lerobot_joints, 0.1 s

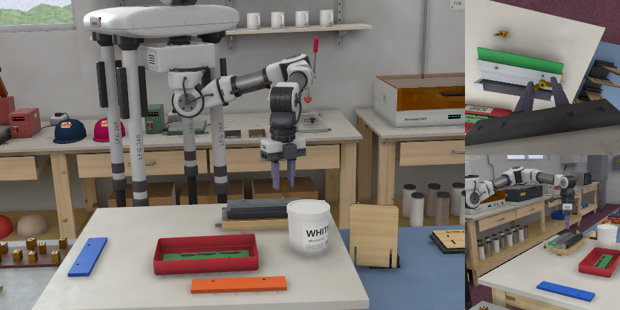R joints -57 105 93 103 76 84 -41, 737 42 940, -1 -1 -100, 7 100 -1, 32. Torso joints 621. Camera 1985 -743 1422, -86 44 -26, 46 89 -4
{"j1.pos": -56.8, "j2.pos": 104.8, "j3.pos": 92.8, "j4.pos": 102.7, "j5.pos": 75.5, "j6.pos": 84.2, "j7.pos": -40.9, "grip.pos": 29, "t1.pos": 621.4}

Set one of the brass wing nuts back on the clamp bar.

{"j1.pos": -56.7, "j2.pos": 104.3, "j3.pos": 93.4, "j4.pos": 102.9, "j5.pos": 76.1, "j6.pos": 83.7, "j7.pos": -41.1, "grip.pos": 19, "t1.pos": 621.4}
